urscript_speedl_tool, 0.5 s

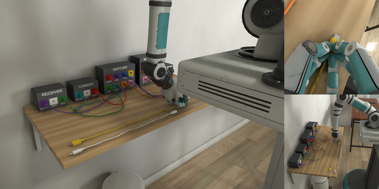R 191 399 906, 55 71 44, 42 22 -88, 9, tips 0 -13 148, 12 -4 147, 8 10 148, -4 10 146, -10 -6 146. Base. Camera 1336, 0 38 93, 100 -1 0

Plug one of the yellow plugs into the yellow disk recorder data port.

speedl(in_tool([-0.003, 0.002, 0.000, 0.00, 0.00, 0.00]), a=5)
rq_move(246)
set_thumb([0.000, -0.001, 0.000])
set_index([-0.016, 0.006, 0.001])
set_middle([0.000, 0.000, 0.000])
set_ring([-0.001, 0.003, 0.000])
set_little([0.017, 0.006, 0.007])
set_base([0.000, 0.000, 0.000])
